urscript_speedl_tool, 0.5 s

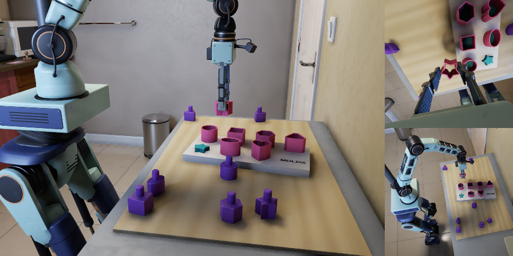R 95 258 1001, 1 100 1, -23 1 -97, 50. Base. Camera 1251, 0 33 95, 100 1 0

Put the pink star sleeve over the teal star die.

speedl(in_tool([-0.056, 0.221, 0.018, 0.00, 0.00, 0.14]), a=5)
rq_move(180)
set_base([0.000, 0.000, 0.000])
